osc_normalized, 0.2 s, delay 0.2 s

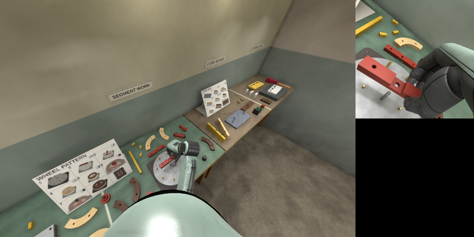R 489 -42 144, -1 -1 -100, 87 50 -1, 20, tips 19 36 148, 31 75 150, 8 75 149, -14 51 67. Base. Head -9 45. Camera 107 -11 876, 70 -11 -71, -15 -99 0

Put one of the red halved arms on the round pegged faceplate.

[0.000, 0.000, 0.000, 0.000, 0.000, 0.000, 0.92, 0.000, 0.000, 0.000, 0.000, 0.000, 0.000, 0.000, 0.000, 0.000, 0.000, 0.000, 0.000, 0.002, 0.000, -0.001, 0.000, 0.000]
